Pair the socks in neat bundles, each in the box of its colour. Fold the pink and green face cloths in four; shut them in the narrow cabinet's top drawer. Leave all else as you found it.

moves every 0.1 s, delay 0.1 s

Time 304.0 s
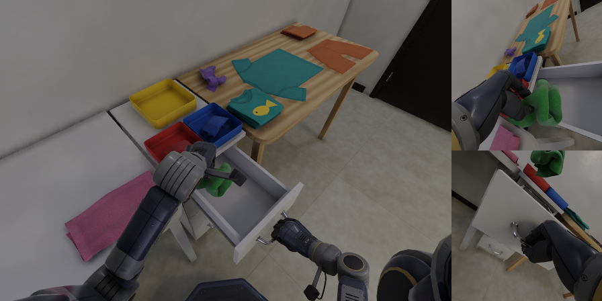C552 R542682303475593528437462568000t516547622i519554625m504547624r488555621l473564609e538623210 L489627334502599514487514402012t510478624i521451625m506451627r488452622l472451609e440631262 E494552

Rl501499500 L517513510501485500500
L516515510502485500500
Ri499478490 L515516510502486500500t510459485
Rl500499500 L513516509501486500500
L510517508501485500500
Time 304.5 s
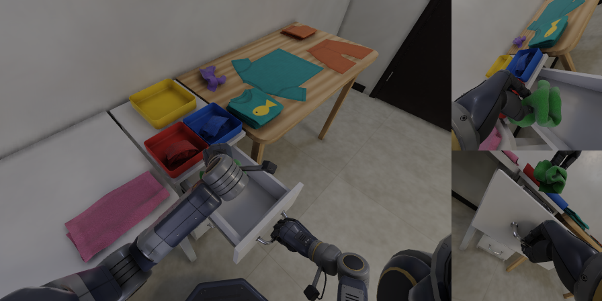C552 R541682303475593528438462568000t516547622i521555626m504547624r488555621l473564609e538623210 L499635341497599516515516402012t508478624i521452625m506451627r488451622l472451609e446628270 E494552

Ri500479490l500498500 L509518507501485500500
Rt507527485 L507519505501485500500r501506497
L505520505501485500500
L504522504501485500500
Rl500498499 L503524504501486500500
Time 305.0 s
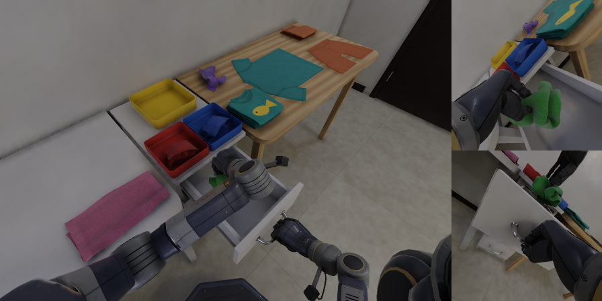C552 R541682303475593528437462568000t516547622i520555625m504547624r488555621l473564609e538623210 L503646345492598516541518411011t506478624i521453625m506451627r487450623l472451609e453624275 E494552

L502526504501486500500
L501527504501486500500
L499528505501488500500
L497529506501491500500e508494506
L493527508501495500500
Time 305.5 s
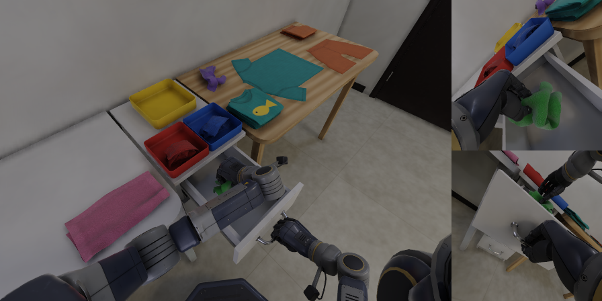C552 R541682303475593528437462568000t516547622i520555625m504547624r488555621l473564609e537623210 L504661348487598515562520424011t504477623i521453624m506451627r487450623l472451609e461621278 E494552

L491524509
L491519507
L493513505501500500500
L496506502
hold
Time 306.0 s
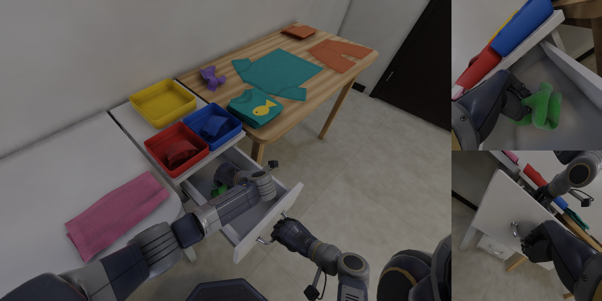C552 R541682303475593528437462568000t516547622i520555625m504547624r488555621l473564609e538623210 L501674353486598515566521427010t504477623i521453624m506451627r487450623l472451609e462621279 E494552

hold
L499499499
Rl499499500 L499499499500499500500
hold
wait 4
L497501502
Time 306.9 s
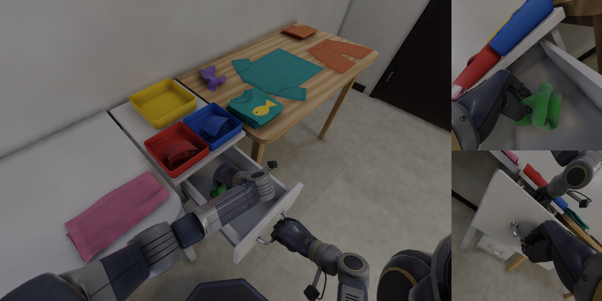C552 R541682303475593528437462568000t516547622i520555625m504547624r488555621l472564609e538623210 L500674353486598515566521428010t504477623i521453624m506451627r487450623l472451609e462621279 E494552

L494503505
L491506507
L491508508499500499500
L492510507
L493511506499499498500
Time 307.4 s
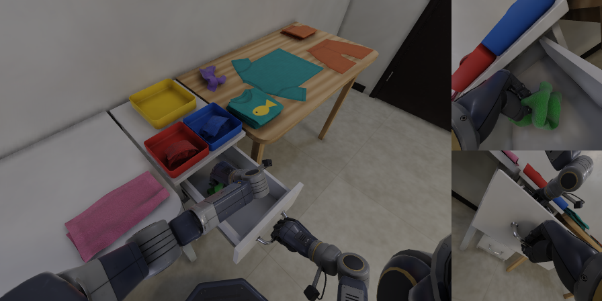C552 R541682303475593528437462568000t516547622i520555625m504547624r488555621l472564609e538623210 L497678357487598514566520427010t504477623i521453624m506451627r487450623l472451609e461620280 E494552

L495513504497499496500
L496514502496500495500
Rt507526485m501493496l500498500 L497514500496500496500
L498515498496499496500r501506497
Rm500494496 L498515497496499497500
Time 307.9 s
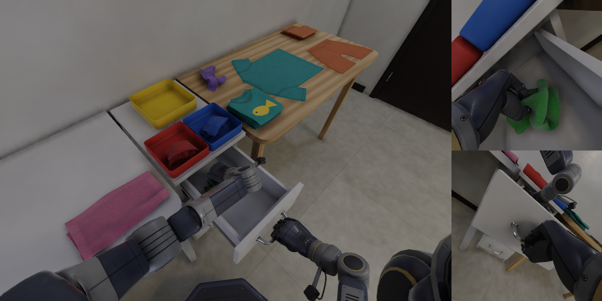C552 R542682303475593528438462568000t516547622i520555625m506547624r488555621l472564609e538623211 L496684360493599509567511426010t504478623i521454624m506451626r487450622l472451609e461619282 E494552

Rl500498500 L497514496497500498500
Ri499479490 L497514496
Rl501497500
Rm500495497 L497513495499499500500
Ri498478489
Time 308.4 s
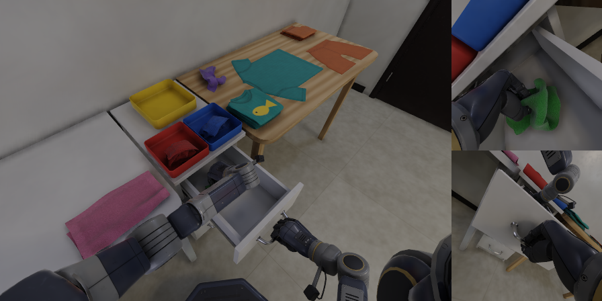C552 R542683304475593528438462568000t517547622i522554625m505547623r488555621l473563610e538623211 L496685360495600506567507426010t504478623i521454624m506451626r487451622l472451609e461619283 E494552

Rl500497499 L497512495t514460487i498517491r501504498l500499500
L497506495499500499500t513470492i499505497m498501497r500495500l498491502
L497501496t511494500i501481503m498484500r499483501l497476503
Ri499479490l500498500 L498502497t511513501i500466501m498468500r498467500l500468501
L499502498500499500500t511518501i500468499m500473499r500473500l502473498
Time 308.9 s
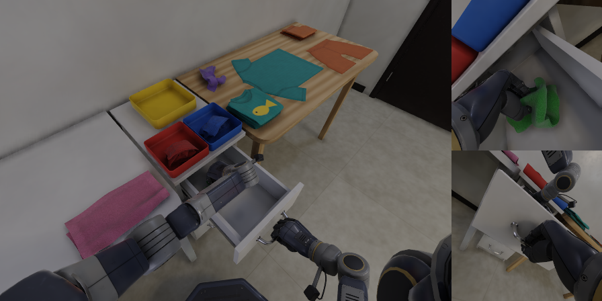C552 R541682303475593528437462568000t516547622i520554625m505547623r488555621l473563609e537623211 L495684359496600504567505426021t507476623i521441627m504439627r486439622l469435612e461619282 E494552

Lt508519500i499477497m500482498r502483499
Rl500497499 Lt506515500i500490499m500491499r502493499l502493498
Lt504511499i500498500m500496500
L499502498
Rl501498500 L499501499l500499500
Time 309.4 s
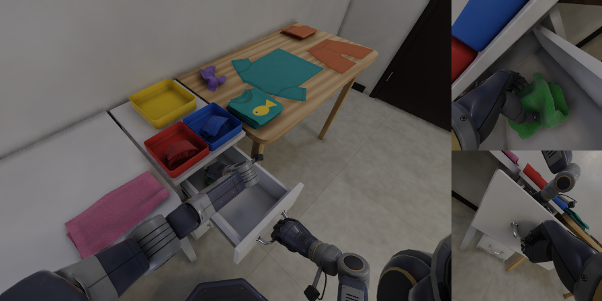C552 R542682303475593528438462568000t516547622i521554625m505547623r488555621l472563609e537623210 L495684359496600503567505426067t517496624i521414625m504414625r487414622l473413609e461619282 E494552

L498501500500500500500t500501500i500501500r500502500l500501500
Lt498492501i500504500m500502499r500506500l500505500
L498500500t498484501i500507500m500504499
L498500500500500500500t498495501i500499500m501500500r500498500l500499500
L497501500t499499500m500498500l500495500
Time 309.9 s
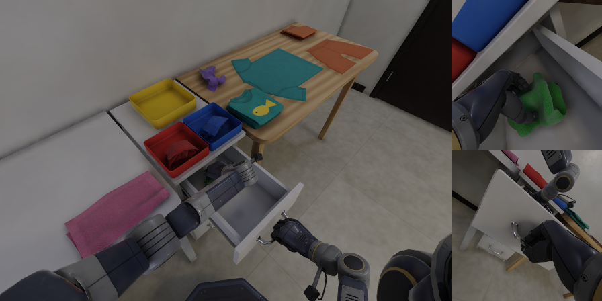C552 R541682303475593528438462568000t516547622i521554625m505547623r488555621l473563609e537623210 L495684360497600503567504426057t516490624i521419625m504417625r487419622l473417609e461619282 E494552

L497501500
L498501500500500500500t499502500m500499500
L498501500
L497501500500500500500
hold
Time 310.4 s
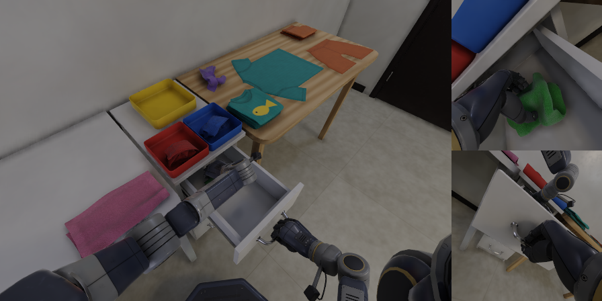C552 R541682303475593528438462568000t516547622i521554625m505547623r488555621l473563609e537623210 L494684361497600503567504426063t515492624i521415625m504414625r487415622l473412609e460618283 E494552

hold
hold
L499499497503500502500
L500497497505500505500
L502494495508500507500
L504490493510500509500t500499500
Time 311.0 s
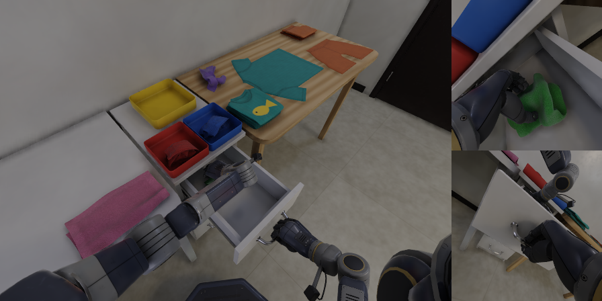C552 R542682303475593528438462568000t516547622i521554625m505547623r488555621l473563609e537623210 L494684361495600506567508426063t515493624i521415625m504414625r487415622l473412609e461619282 E494552

L505486491509500508500
L507483490507501507500t500499500
L508482489504500505500
L508481489503500502500
L508480489501500500500
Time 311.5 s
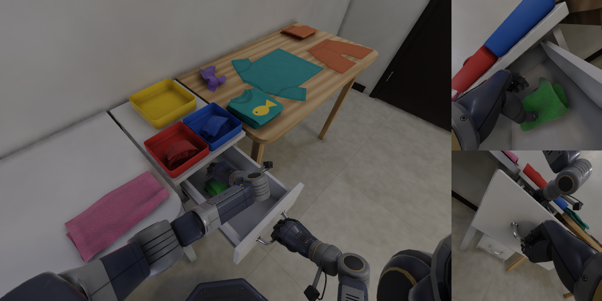C552 R541682303475593528438462568000t516547622i521554625m505547623r488555621l473563609e537623210 L497676357482596519565527429062t515492624i521415625m504414625r487415622l473412609e462620280 E494552

Rt507526485 L507481489498500499500
L508481489497500498500
L508482489497500498500
L507484491498500498500
L505487493499500498500
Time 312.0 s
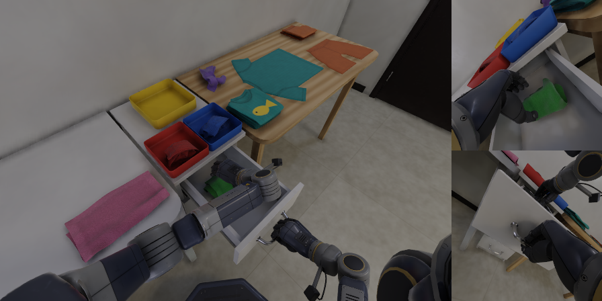C552 R541682303475593528438462568000t516547622i521554625m505547623r488555621l473563609e537623210 L502666351484597517565524428062t515492624i521415625m504414625r487415622l473412609e462621279 E494552

L504490494499500499500
L503493495499500499500
L501495497
hold
hold
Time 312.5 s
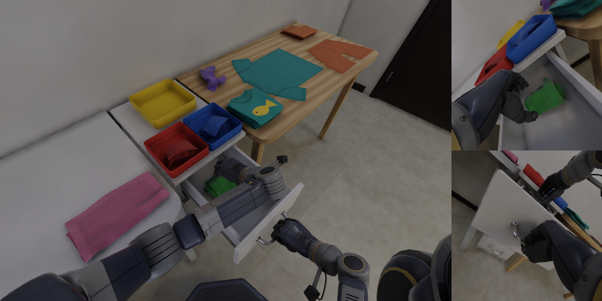C552 R541682303474593528438462568000t516547622i521554625m505547623r488555621l473563609e537623210 L505661348486598516566521428062t515492624i521415625m504414625r487415622l473412609e463621279 E494552

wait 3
Rl501497499 L498499499
hold
hold
Rl500498500
hold
hold
R500497498
R501498497l501497499
R502498496m500494497
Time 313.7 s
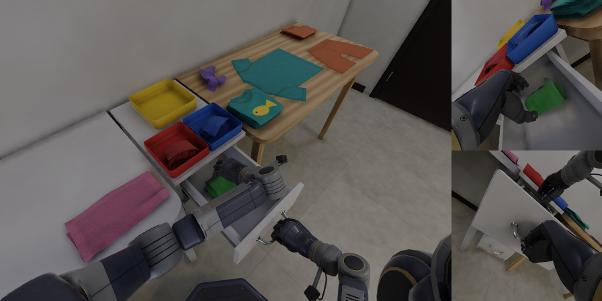C552 R542682303474593528438462568000t516547622i521554625m505547623r488555621l473563610e537623210 L504661348486598516566521428062t515492624i521415625m504414625r487415622l473412609e462621279 E494552

R504498494e503497495
R504498493l500498500
R504498493
R504498494
R503498495
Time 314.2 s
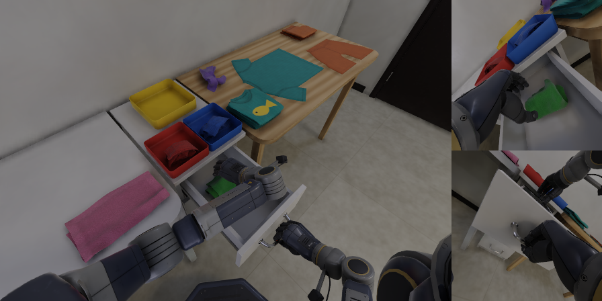C552 R543683301474593528438462568000t516547622i521554625m505547624r488555621l473563610e538622209 L504661348486598516566521428062t515492624i521415625m504414625r487415622l473412609e462621279 E494552

R502498496
R502498496
R501498497
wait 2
R501498497
R502498496
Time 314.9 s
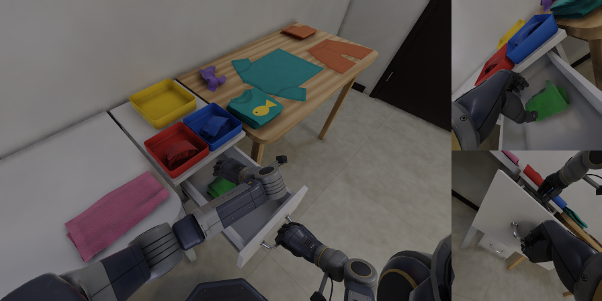C552 R544683300474593528438462568000t516547622i521554625m505547624r488555621l473563610e538622209 L504661348486598516566521428062t515492624i521415625m504414625r487415622l473412609e462621279 E494552

R503498495
R503498494
R504498494
R504498494
R504498494
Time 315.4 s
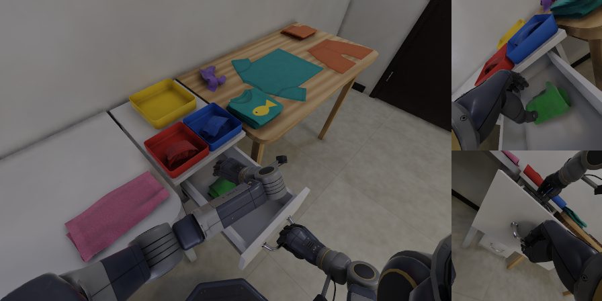C552 R546683298474593528438462568000t516547622i521554625m505547624r488555621l473563610e538622208 L504661348486598516566521428062t515492624i521415625m504414625r487415622l473412609e462621279 E494552

R503498494
R502498495
R502498496
R501498497m500494496l499497499
hold
